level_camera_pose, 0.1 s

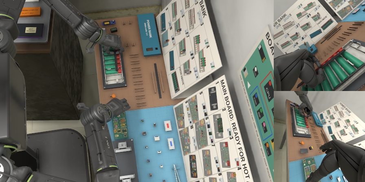R -74 1205 439, 0 100 0, 65 0 76, 81, tips 13 -10 103, 18 89 104, 3 90 105, -10 90 102, -24 88 86. L -78 1255 726, 8 100 -6, -99 7 -8, 0, tips 15 -30 90, 16 -47 91, 5 -38 54, -8 -35 48, -18 -34 44. Base. Camera 2140, 1 92 40, 100 -1 0
R481801360500600500565500576081t500500500i500500500m500500500r500500500l500500500 L481814432508600494401507492000t500500500i500500500m500500500r500500500l500500500 B500500500

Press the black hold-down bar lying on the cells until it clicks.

L481814432508600494401507491000t500497499i501505497
